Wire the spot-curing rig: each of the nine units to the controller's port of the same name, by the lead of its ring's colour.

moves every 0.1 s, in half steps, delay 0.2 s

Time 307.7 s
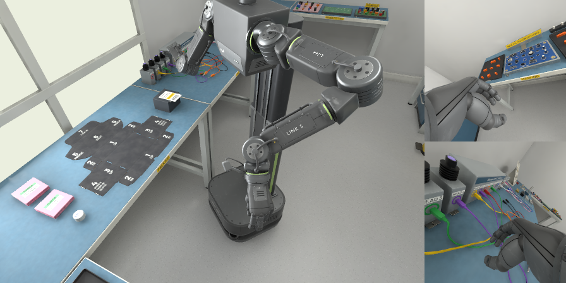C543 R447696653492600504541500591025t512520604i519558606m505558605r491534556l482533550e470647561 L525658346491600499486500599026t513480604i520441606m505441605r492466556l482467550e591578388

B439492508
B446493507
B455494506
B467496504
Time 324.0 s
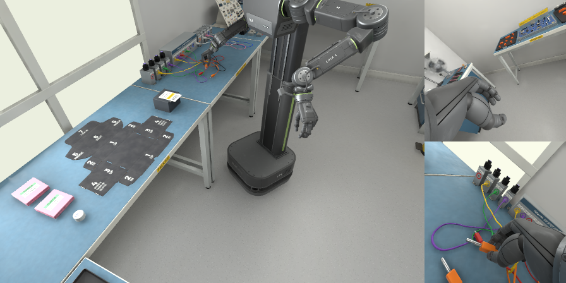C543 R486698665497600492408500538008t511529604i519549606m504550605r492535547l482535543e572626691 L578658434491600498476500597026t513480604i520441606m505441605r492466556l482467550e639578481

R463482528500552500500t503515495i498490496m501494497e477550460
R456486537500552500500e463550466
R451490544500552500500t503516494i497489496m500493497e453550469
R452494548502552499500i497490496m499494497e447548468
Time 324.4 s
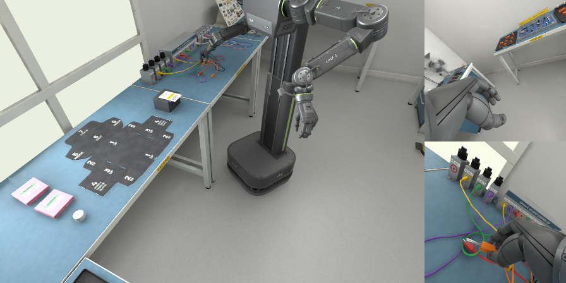C543 R482695668495600493422500562008t512529604i521548606m505550605r492536547l482535542e572634684 L578658434491600498476500597026t513480604i520441606m505441605r492466556l482467550e639578481

R454496551502552499500t503518494i497489496m499493497e446544470
R457498554502552499500t504520492i497487495m500491496e446542467
R456496560501552502500t504521492e451564416
R461498562501552502500e448586351
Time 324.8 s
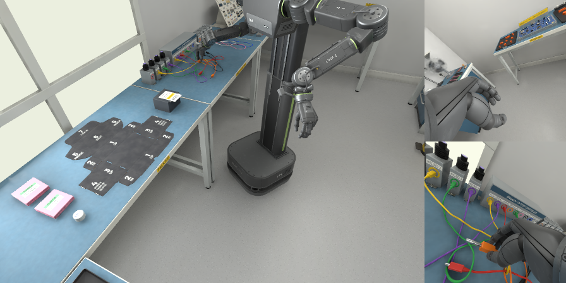C543 R475694675493600494442501581008t512529604i520548606m505550605r492536547l482535542e564641679 L578658434491600498477500597026t513480604i520441606m505441605r492466556l482467550e639578481

R468500561501552502500e432590314
R476504559502552499500e415572318
R483506561500552497500e401546351
R486506564500552497500e395524387
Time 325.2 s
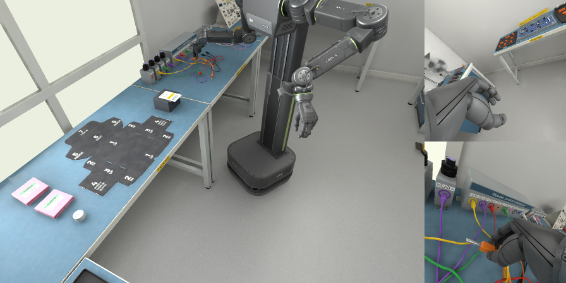C543 R468693685490599497467500594008t512529604i520548606m506550605r492536547l482535542e556652662 L578658434491600498476500597026t513480604i520441606m505441605r492466556l482467550e639578481

R488506567500552497500e393508420
R490506571502552499500e396498444
R492506575502552499500e399492467
R495508578503552500500e403486487
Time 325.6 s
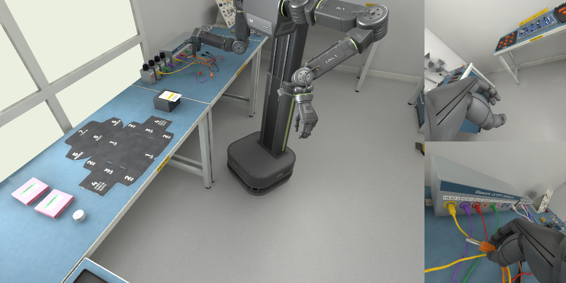C543 R465694694491600498494501600008t512529604i520548606m506550605r492536547l482535542e541658643 L578659433491600498477500597026t513480604i520441606m505441605r492466556l482467550e639579481

R499510579503552500500e409482501
R503514578502550499500e411476509
R505514571502544499500e422476513
R505512559502536499500e435478513
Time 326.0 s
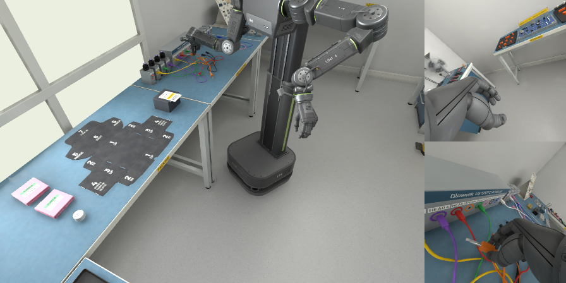C543 R464695705491600501522501598008t512529604i520548606m506550605r492536547l482535542e526656639 L578659433491600498477500597026t513480604i520441606m505441605r492466556l482467550e639579481

R504510539502524499500e454484507
R502506522e467488499
R502502512t503517494i497488496m499493497e478492492
Rt503515495i498489496m499494497e483492489
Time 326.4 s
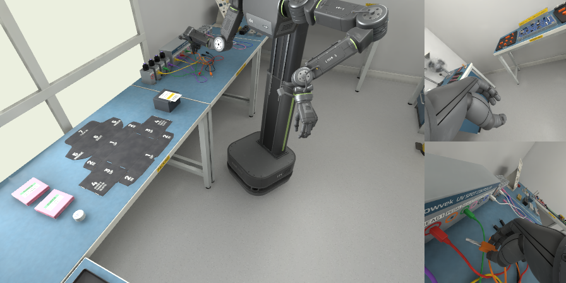C543 R464697715492600503542501591008t512529604i520548606m506550605r492536547l482535542e515653641 L578658434491600498477500597026t513480604i520441606m505441605r492466556l482467550e639578482

hold
Re486494486
hold
hold
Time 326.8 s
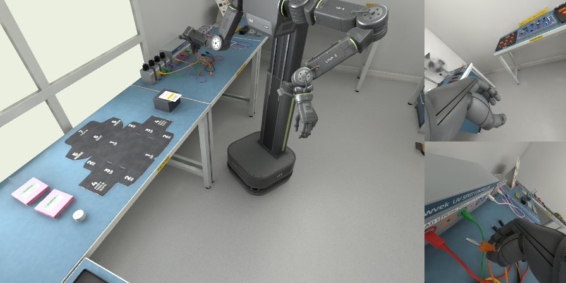C543 R464697716492600504544500590008t512528605i521548606m505550605r492536547l482535542e511652639 L578658433491600498476500597026t513480604i520441606m505441605r492466556l482467550e639578482

hold
hold
R500500503500502500500
R494506508500510500500e476488499
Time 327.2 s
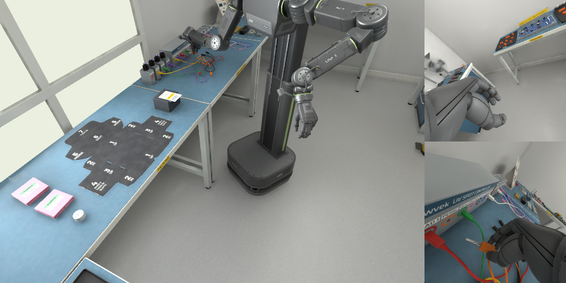C543 R464697716492600504544500590008t512528605i521548606m505550605r492536547l482535542e510651638 L578658434491600498477500597026t513480604i520441606m505441605r492466556l482467550e639578482

R486512512501518502500e456476503
R477518516500528500500e437464512
R471522519500534500500e428456524
R466518521500530500500t503517494i497489495e429452531
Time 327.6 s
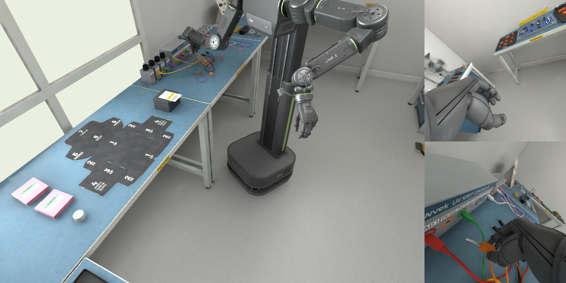C543 R464698717492600504547500588008t512528605i521548606m505550605r492536547l482535542e508650638 L578658434491600498476500597026t513480604i520441606m505441605r492466556l482467550e639578482

R466514521500522500500t503519493i496488495m500493497e438454531
R473506515t503521492i496487495e454464523
R482502510500506500500t503519493i497488495e469474513
Rt502515495i498489496m500495498e481484503
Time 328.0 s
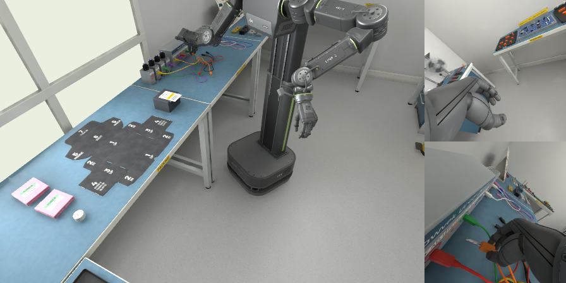C543 R459701719493600505561500579008t512528605i520548606m505550605r492536547l482535542e497643642 L578658434491600498477500597026t513480604i520441606m505441605r492466556l482467550e639578482

R497500503
hold
hold
hold
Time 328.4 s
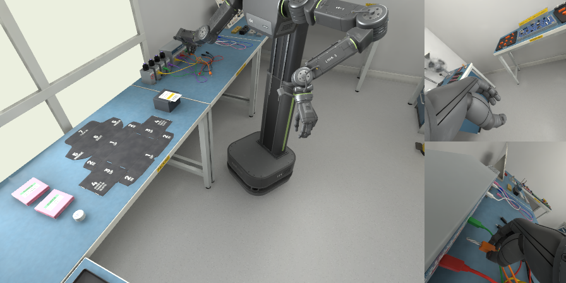C543 R456702720494600506563500578008t512529605i520549606m505550605r492536547l482535542e493640644 L578658434491600498476500597026t513480604i520441606m505441605r492466556l482467550e639578482

hold
hold
R492500506
R483500511
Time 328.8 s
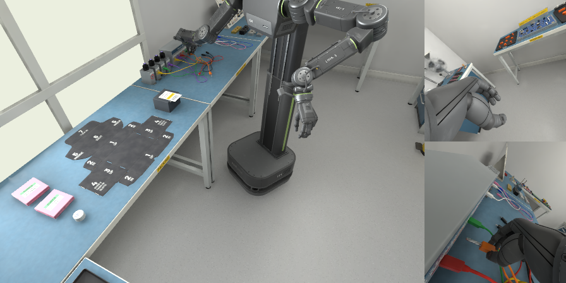C543 R456702721494600506563500578008t512529605i519549606m505550605r492536547l482535542e493640644 L578658434491600498476500597026t513480604i520441606m505441605r492466556l482467550e639578482

R479500515
R480500514
R483500511498500501500
R486498509
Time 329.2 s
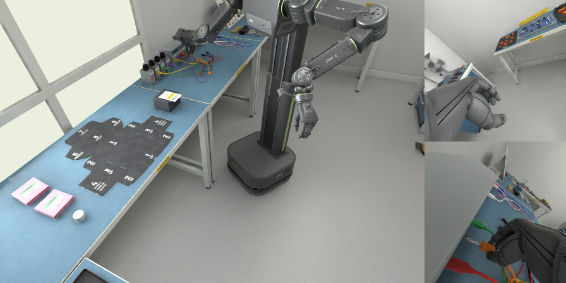C543 R455702722494600506563500578008t512529605i519549606m505550605r492536547l482535542e492638646 L578658434491600498476500597026t513480604i520441606m505441605r492466556l482467550e639578482

R492498506
hold
hold
hold
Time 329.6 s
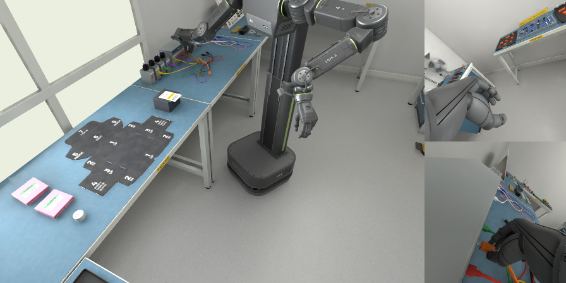C543 R452702723493600505563500578008t512529605i519549606m505550605r492536547l482535542e490637649 L578658434491600498476500597026t513480604i520441606m505441605r492466556l482467550e639578482

hold
R498500504t502519493i498487495m500493497
R495500504t503529486i497482492m500488494r500500501l500500501
R488500507t505534481i496479490m499485492
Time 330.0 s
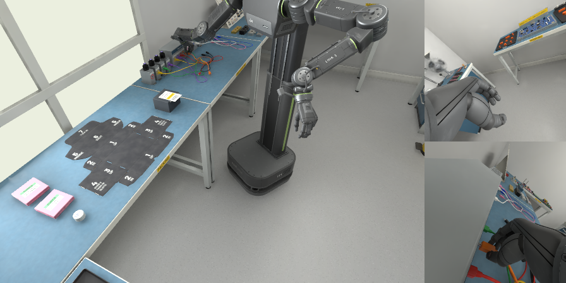C543 R452702723493600505563500578008t512529605i519549606m505550605r492536547l482535542e490637650 L578658434491600498476500597026t513480604i520441606m505441605r492466556l482467550e639578482

R484500509t505535480i496478489m499484491
R481500511t506534481i495479490m501484491r499501499
R479498512t508536479i495478490m503483491l500500499
R478498511t509540474i495475487m501480488
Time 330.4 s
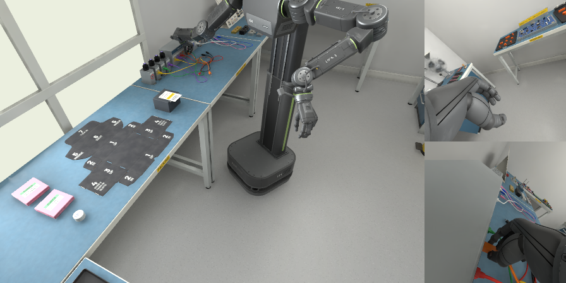C543 R450702724493600505563500578006t510530604i520548606m501549605r492536548l481535543e490635652 L578658434491600498477500597026t513480604i520441606m505441605r492466556l482467550e639578482

R481498508t510543469i493473485m501478486
R482498507t510544467i492472484m500477485
R481498508m500476485
Ri492471484
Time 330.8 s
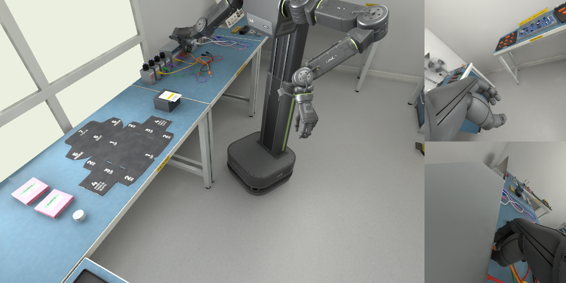C543 R449702724494600505563500577006t511531604i521549606m504550605r491537547l481535542e489633656 L578659433491600498477500597026t513480604i520441606m505441605r492466556l482467550e639579481

R484500509
hold
hold
hold
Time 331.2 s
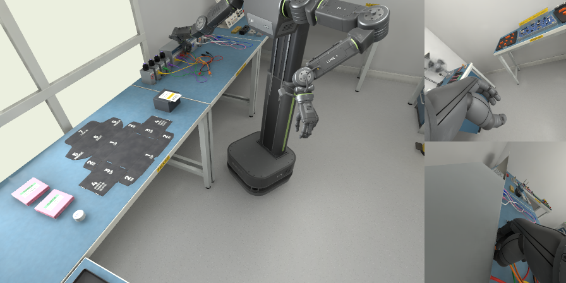C543 R448702725494600505564500577006t511532603i521549607m504550605r491537547l481535542e488631658 L579659433491600498477500597026t513480604i520441606m505441605r492466556l482467550e639579481

hold
hold
R493498504
R490498506
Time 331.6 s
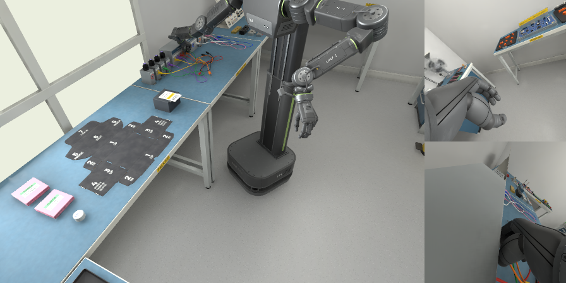C543 R447702725494600505563500577006t511532603i521549607m504550605r491537547l481535542e488631658 L578659434491600498476500597026t513480604i520441606m505441605r492466556l482467550e639579482

R487498506
R483498504
R483498504
R481498505
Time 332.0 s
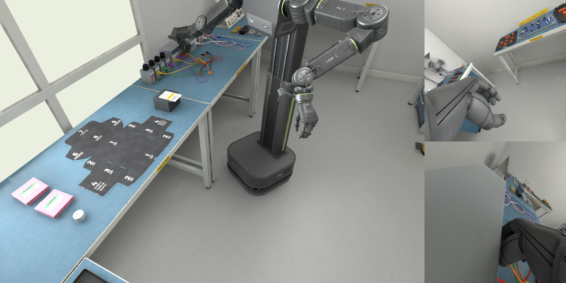C543 R447702725494600505563500577006t511532603i521549607m504550605r491537547l481535542e488631659 L578659433491600498477500597026t513480604i520441606m505441605r492466556l482467550e639579481

R481498508
R479498510
R479498510
hold
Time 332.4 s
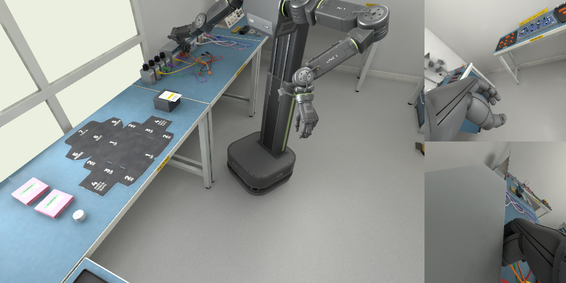C543 R446702725494600505564500577006t511532603i521550607m504551605r491537547l481535542e487629662 L579659433491600498477500597026t513480604i520441606m505441605r492466556l482467550e639579481

hold
hold
R486500509
R494500508
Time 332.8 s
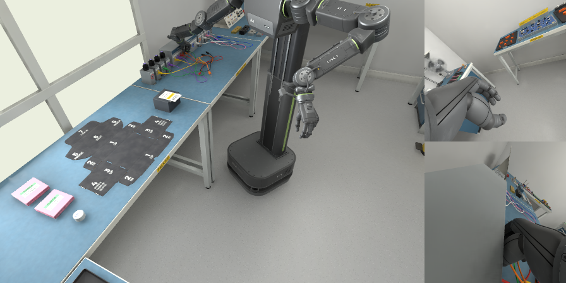C543 R446702725495600504564500577005t511532603i521550607m503551606r491537547l481535542e487627664 L579659433491600498477500597026t513480604i520441606m505441605r492466556l482467550e639579481

R498500507
R502500506
R502500506501498502500
hold
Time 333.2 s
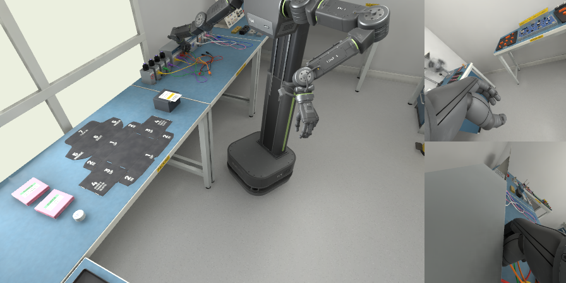C543 R446702725494600504564500577005t511532603i521550607m503551605r491537547l481535542e487628662 L579658433491600498476500597026t513480604i520441606m505441605r492466556l482467550e639579482

hold
hold
hold
Rt508541472i493473486m500478487r500499501l500500501
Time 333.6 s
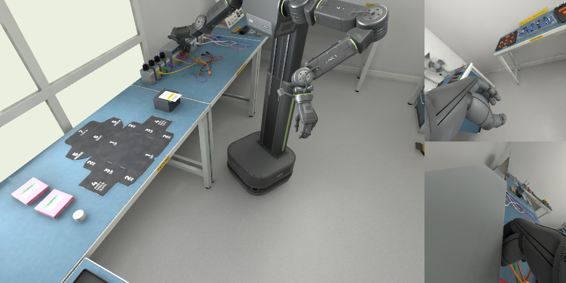C543 R446702725494600505563500577006t512532604i521549607m504550605r491537547l481535542e488630659 L578659433491600498476500597026t513480604i520441606m505441605r492466556l482467550e639579482

Rt504524488i496487494m500489494r501498502l501498502
Rt502498499i499503498m501504499r500499505l501499504
Rt501488501i500510499m501509500r500499505l501499504
Rt501487501i500510499m501510500
Rt501488501
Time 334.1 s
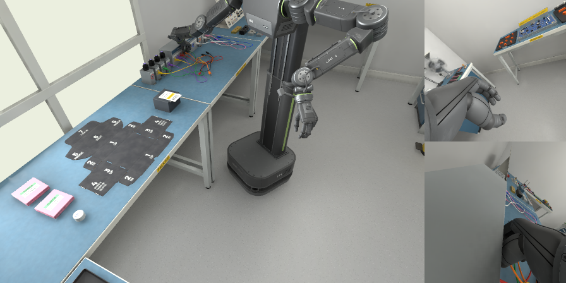C543 R446702726494600505563500578010t512529603i520552606m504552605r491535550l482533545e488631659 L578659433491600498476500597026t513480604i520441606m505441605r492466556l482467550e639578482

Rt500496500i499502500m501502500r500500502l500500501
Rt500501500m500499500l500500501
R506490498i500499500r500500502l500500501
R515476493l500500501
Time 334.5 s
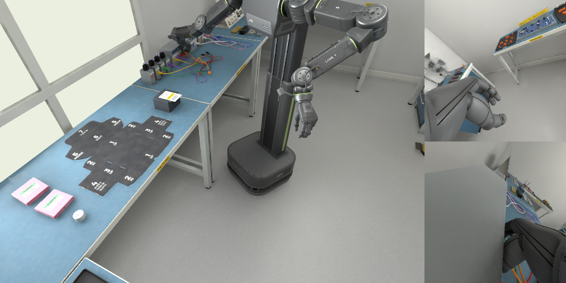C543 R446702726494600505563500578030t512517604i520560605m505560605r491534553l482533548e488630659 L578658434491600498477500597026t513480604i520441606m505441605r492466556l482467550e639578482

R530462486500496500500l500500501e504532424
R546456477500490500500r500499501l501500501e511540402
R558460472500480500500l501500501
R567470467501470502500
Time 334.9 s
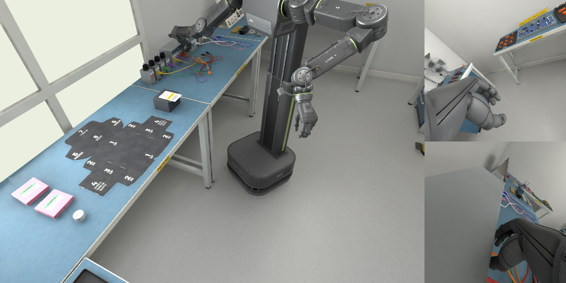C543 R448698725493600505562500578027t513519605i520559605m505559605r491534555l482533549e488633654 L578658434491600498476500597026t513480604i520441606m505441605r492466556l482467550e639578482

R569482461501462502500t500503500i500499500m500499500
R568494448503456500500t501509498i499496499m500497499r500500498l500500499
R564504436502456499500t500501500i500499500m500499500r500501500l500500501
R559508427502456499500t500498500l500500501
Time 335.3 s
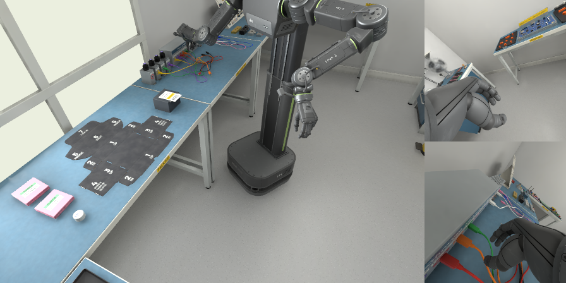C543 R457694720491600504549501587025t513521604i520559605m505558605r492533556l482533550e493640638 L578658434491600498476500597026t513480604i520441606m505441605r492466556l482467550e639578482

R550510429500462500500r500500501
R539514441500468500500
R526514460500478500500
R516512479
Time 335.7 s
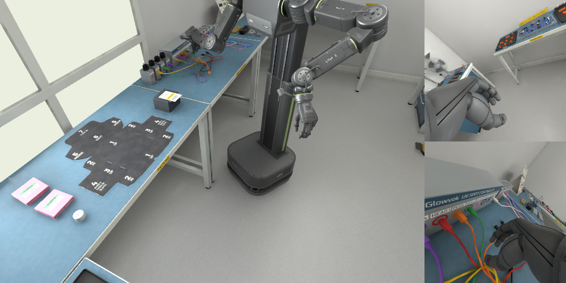C543 R466695709491600502528500596024t513521604i520558605m505558605r492534556l482533550e503646623 L578659433491600498476500597026t513480604i520441606m505441605r492466556l482467550e639578482

hold
hold
hold
hold
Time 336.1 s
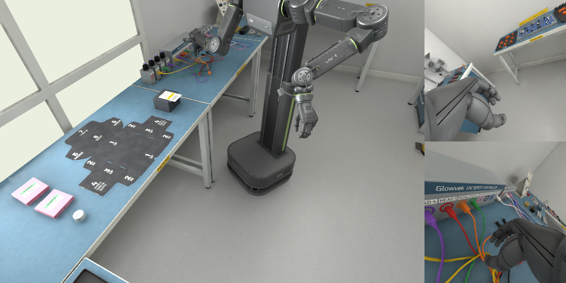C543 R469696705491600502521500598024t513521604i520558605m505558605r492534556l482533550e509648617 L578659433491600498476500597026t513480604i520441606m505441605r492466556l482467550e639578481

B500500499
B503496489
B507489473
R498502504 B511482455
B514478443
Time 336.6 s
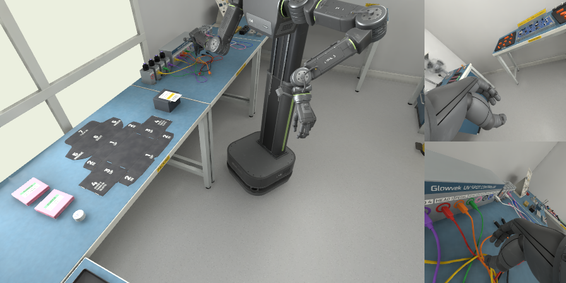C543 R471696707491600502523500597024t513521604i520558605m505558605r492534556l482533550e509648618 L575659434491600498478500598026t513480604i520441606m505441605r492466556l482467550e637578481

B515476438
B514478443
B510483456
B506490475
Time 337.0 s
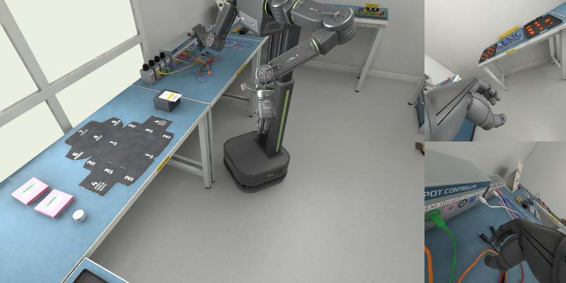C543 R479697730492600503539500592024t513521604i520558605m505558605r492534556l482533550e504648634 L537658443491600499494500600026t513480604i520441606m505441605r492466556l482467550e610578479

hold
hold
hold
hold
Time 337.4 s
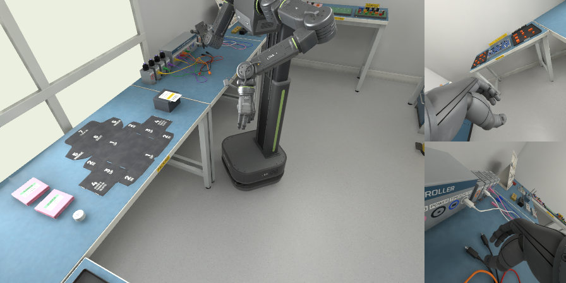C543 R484697738491600504544500590024t513521604i520558605m505558605r492534556l482533550e502648644 L524658449491600500501500600026t513480604i520441606m505441605r492466556l482467550e595578480

hold
hold
hold
hold
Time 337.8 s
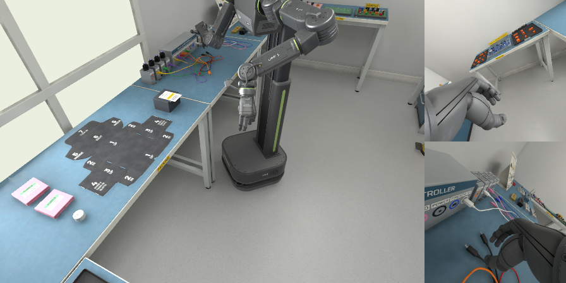C543 R484696737492600504544500590024t513521604i520558605m505558605r492534556l482533550e502648643 L525659448491600500501500600026t513480604i520441606m505441605r492466556l482467550e595578480

hold
hold
hold
hold
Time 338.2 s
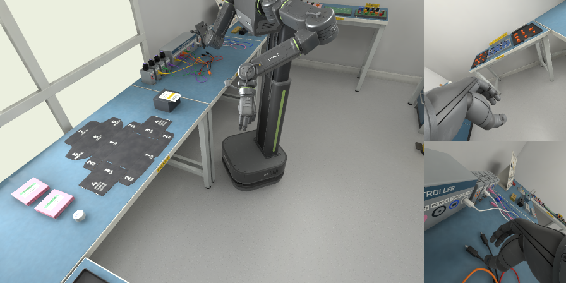C543 R484696738491600504544500590024t513521604i520558605m505558605r492534556l482533550e502648643 L525659448491600500501500600026t513480604i520441606m505441605r492466556l482467550e595578480

hold
hold
hold
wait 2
R494520508500502500500
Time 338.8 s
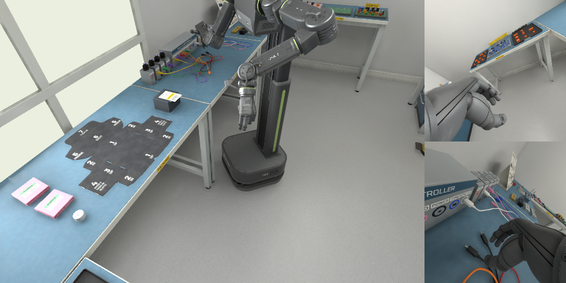C543 R484696738492600504544500590024t513521604i520558605m505558605r492534556l482533550e502648643 L525659448491600500501500600026t513480604i520441606m505441605r492466556l482467550e595578480

R489542515500504500500
R486560517499506498500
R486566517499506498500
R489562515500506500500
R492554509
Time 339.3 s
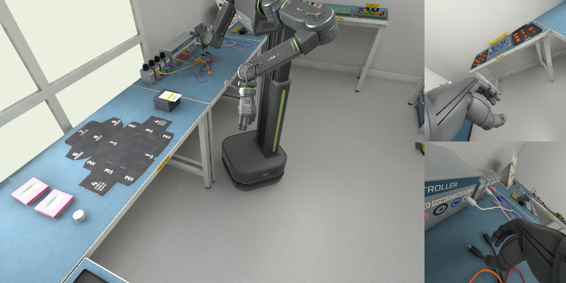C543 R483701739492600504546500589024t513521604i520558605m505558605r492534556l482533550e502648646 L525659448491600500501500600026t513480604i520441606m505441605r492466556l482467550e595578480

R497546505
R500540503
R501528502
hold
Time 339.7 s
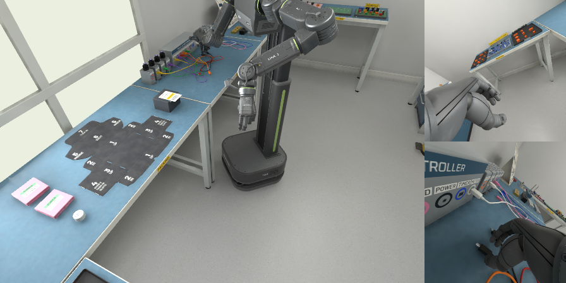C543 R481710741492600504548500588024t513521604i520558605m505558605r492534556l482533550e502649650 L525658448491600500501500600026t513480604i520441606m505441605r492466556l482467550e595578480

R501506502
Rt500502500i500498500m500498500
Rt500504500i500495500m500496500
Rt500504500
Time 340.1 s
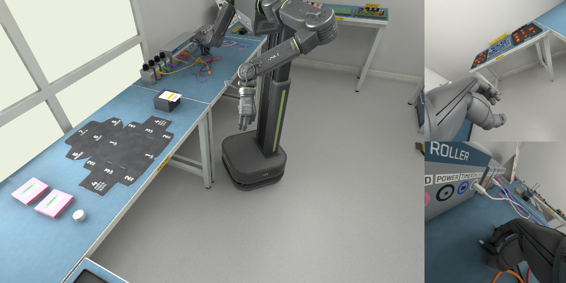C543 R481713741492600505548500588024t513521604i520558605m505557605r492534556l482533550e503649651 L525659448491600500501500600026t513480604i520441606m505441605r492466556l482467550e595578480

Rt500504500i500495500m500496500
Rt500503500i500495500m500496500
Rt500503500i500495500m500496500
Rt500503500i500495500m500495500
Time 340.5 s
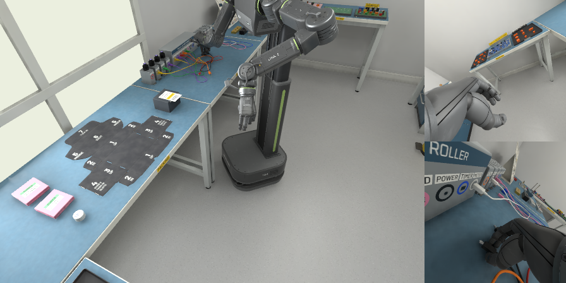C543 R481713741492600505548500588015t513526604i520552605m505555605r492534556l482533550e503649651 L525659448491600500501500600026t513480604i520441606m505441605r492466556l482467550e595578480

Rt500504500m500495500
Rt500499500i500500499m500495500
Rm500495500
Rm500495500
